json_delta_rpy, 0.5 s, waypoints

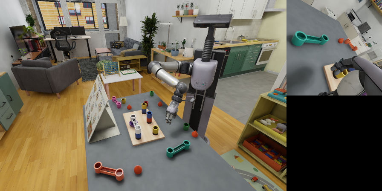R 521 -74 93, 0 0 -100, 99 -17 1, 52, tips 12 7 104, 20 71 106, 5 71 105, -8 33 55. Base. Camera 1173 123 636, -74 -46 -49, -52 85 0

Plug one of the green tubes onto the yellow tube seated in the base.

{"arm": {"position": {"x": -56.8, "y": 78.1, "z": -27.3}, "rotation": {"roll": 0.2, "pitch": 0.0, "yaw": 13.3}, "grip": 0.65, "thumb": {"thumb_x": 0.1, "thumb_y": -0.6, "thumb_z": -0.2}, "index": {"index_x": 0.0, "index_y": -0.1, "index_z": 0.0}, "middle": {"middle_x": -0.1, "middle_y": -0.6, "middle_z": -0.1}, "ring": {"ring_x": 0.0, "ring_y": 0.0, "ring_z": 0.1}}, "base": {"forward": -0.5, "left": -0.5, "turn_left": 0.0}}
